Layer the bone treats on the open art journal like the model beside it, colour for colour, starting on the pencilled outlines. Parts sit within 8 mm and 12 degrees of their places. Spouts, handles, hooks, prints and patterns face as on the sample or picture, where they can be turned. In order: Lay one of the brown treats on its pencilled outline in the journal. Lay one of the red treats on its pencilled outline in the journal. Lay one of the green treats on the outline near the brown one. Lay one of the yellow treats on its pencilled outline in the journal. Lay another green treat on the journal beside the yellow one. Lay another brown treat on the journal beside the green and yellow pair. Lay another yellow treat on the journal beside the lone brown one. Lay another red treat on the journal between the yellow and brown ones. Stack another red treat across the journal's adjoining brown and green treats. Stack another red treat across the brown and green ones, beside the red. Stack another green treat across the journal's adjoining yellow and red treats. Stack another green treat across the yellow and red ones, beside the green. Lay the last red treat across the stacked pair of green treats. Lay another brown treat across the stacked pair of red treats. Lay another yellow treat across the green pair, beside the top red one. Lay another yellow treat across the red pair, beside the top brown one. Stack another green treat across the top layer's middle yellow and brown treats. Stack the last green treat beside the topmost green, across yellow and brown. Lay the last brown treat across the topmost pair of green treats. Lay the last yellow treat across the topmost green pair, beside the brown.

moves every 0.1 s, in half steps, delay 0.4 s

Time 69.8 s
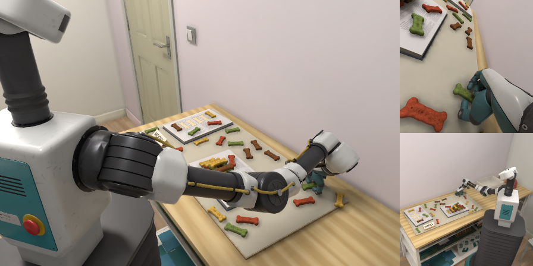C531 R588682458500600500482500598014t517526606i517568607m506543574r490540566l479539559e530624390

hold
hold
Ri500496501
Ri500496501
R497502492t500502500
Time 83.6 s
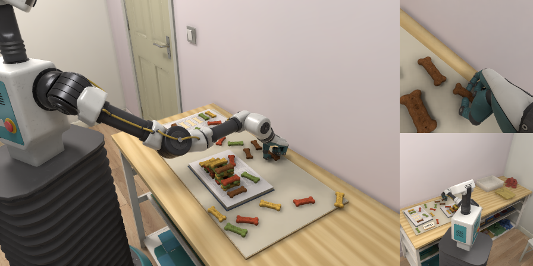C531 R564682505500600500583500556007t518531606i518562607m507544566r491540559l479539554e471629457

R461464537
R443466553
R427472569
R418480580500498500500
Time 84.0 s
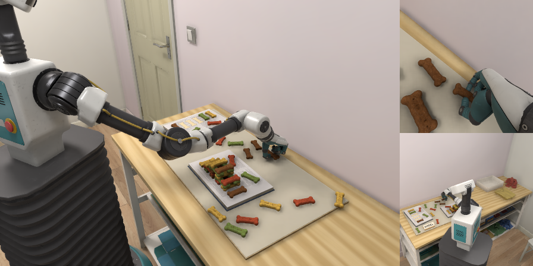C531 R563681506500600500583500556007t518531606i518562607m507544564r490541558l479541553e471629456

R415484585
R412488586
R413486584
R412488586
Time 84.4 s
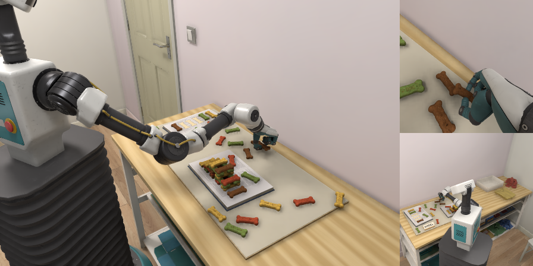C531 R553675515500600500583500556007t518531606i518562607m507544564r490542557l479541552e468634455

R415486585
R414488587
R415490585
R412492586
